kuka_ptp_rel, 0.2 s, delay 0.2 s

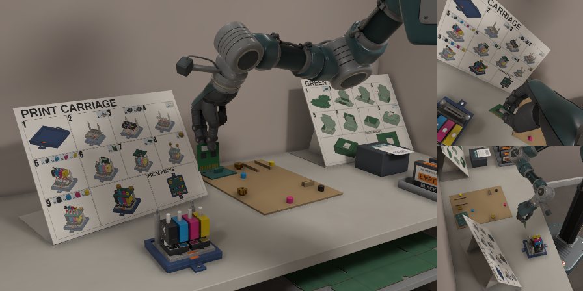R joints 40 38 -63 117 18 -106 92, 470 -121 201, -6 0 -100, 83 -55 -5, 3, tips 15 37 124, 24 55 125, 7 55 125, -10 38 59, -21 40 53. Torso joints 911. Base. Camera 53 692 445, 42 -87 -26, -90 -44 1

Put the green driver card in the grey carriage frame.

PTP_REL {A1 -0.70, A2 -5.22, A3 -2.02, A4 -7.05, A5 -2.98, A6 2.18, A7 0.93}
GRIP(0.0)
